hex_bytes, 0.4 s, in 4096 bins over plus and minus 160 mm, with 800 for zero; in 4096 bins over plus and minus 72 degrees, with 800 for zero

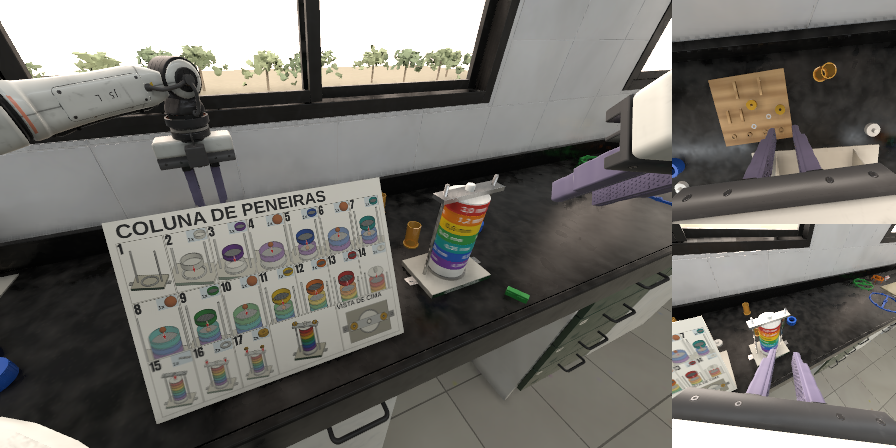R 281 138 267, 17 67 72, 97 0 -23, 30. L -263 305 487, 0 100 0, 91 0 42, 30. Base. Head 25 34. Camera 1365, 0 57 82, 100 0 0

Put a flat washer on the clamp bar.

800800800800800800C408526AFB33800804642D54800800800800800
